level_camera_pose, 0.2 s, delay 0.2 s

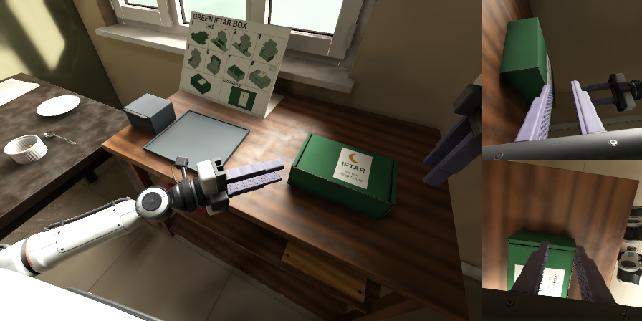R 370 312 267, -1 100 0, -48 0 -88, 40. L 78 364 307, 94 0 33, 0 -100 0, 30. Base. Head 17 47. Camera 478, 0 73 68, 100 0 0
R592578317499600500452500412040 L520591327594500533500400500030 B500500500 E500500

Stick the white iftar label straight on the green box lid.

R604574310500600500452500413040
